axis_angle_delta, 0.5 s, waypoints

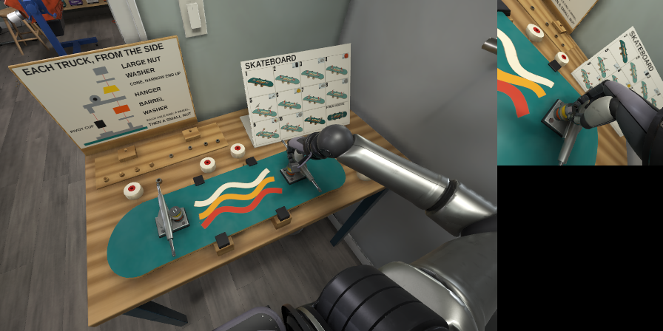R 437 -325 123, 0 0 -100, 100 -5 0, 5, tips 12 26 105, 14 51 106, 6 36 62, -8 34 55. Base. Head -25 52. Camera 118 -34 635, 56 -26 -79, -42 -91 0

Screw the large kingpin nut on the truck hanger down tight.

position: -0.1 0.0 0.0; rotation: 0.00 0.01 -1.00 18.9; gripper: 0.0; thumb: 0.5 2.9 -1.4; index: 0.6 -3.2 -1.7; middle: 0.0 0.0 -0.5; ring: 0.0 0.0 -0.5
base: 0.0 0.0 0.0
